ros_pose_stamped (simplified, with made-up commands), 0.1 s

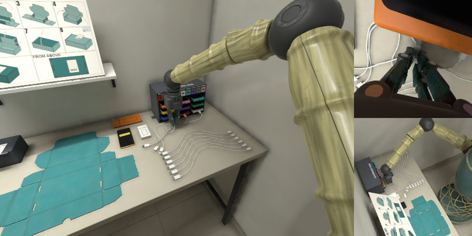R 825 44 50, 0 0 -100, 44 -90 0, 11. Base. Camera 139 2 532, 83 3 -56, 3 -100 0
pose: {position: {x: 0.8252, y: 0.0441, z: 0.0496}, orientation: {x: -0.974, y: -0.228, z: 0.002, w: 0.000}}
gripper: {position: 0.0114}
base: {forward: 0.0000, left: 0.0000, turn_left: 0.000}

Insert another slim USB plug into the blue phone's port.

pose: {position: {x: 0.8263, y: 0.0479, z: 0.0504}, orientation: {x: -0.974, y: -0.227, z: 0.002, w: 0.000}}
gripper: {position: 0.0000}
base: {forward: 0.0001, left: 0.0000, turn_left: 0.000}
